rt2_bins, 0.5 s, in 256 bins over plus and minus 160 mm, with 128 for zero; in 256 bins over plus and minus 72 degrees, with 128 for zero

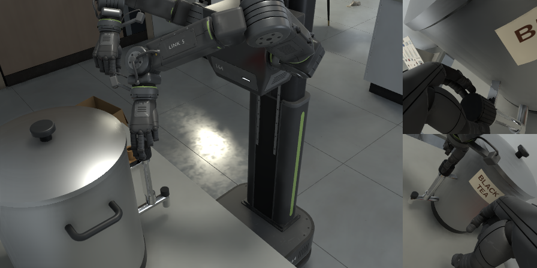R 474 -108 343, 0 0 -100, 75 66 0, 21, tips 13 16 105, 13 63 105, 6 36 62, -8 34 56, -18 32 50. L 559 119 267, 0 -1 -100, -69 -72 1, 43, tips 13 -12 105, 20 -68 106, 5 -67 105, -8 -34 55, -18 -33 50. Base. Camera 957 815 875, -52 -62 -59, -74 67 -4

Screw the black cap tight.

0 128 128 128 128 128 128 187 128 128 128 128 128 128 128 128 128 128 128 128 128 128 128 128 128 129 128 128 138 195 128 128 128 128 135 128 128 129 127 128 128 128 128 128 128 128 128 128
